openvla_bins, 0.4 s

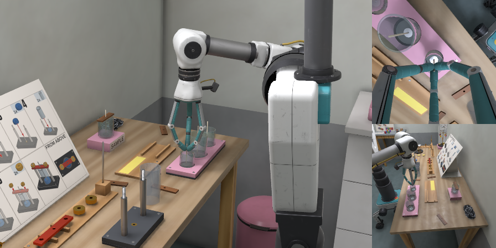R 3 65 1726, -3 93 36, -10 35 -93, 0, tips 0 -6 199, 5 3 200, -5 3 199. Base. Camera 755, 3 -93 -36

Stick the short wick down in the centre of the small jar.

129 130 128 128 128 128 0 128 128 128 128 128 128 128 128 128 128 128 128
